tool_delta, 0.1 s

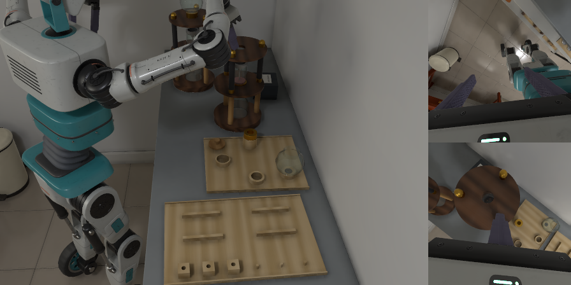R 73 618 1313, 30 93 22, 55 1 -83, 0. L -501 639 1459, -17 97 -19, 75 0 -67, 128. Base. Camera 984, 0 63 78, 100 0 0

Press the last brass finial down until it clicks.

R492502523499496500500 L503501500500500500500 B500500500
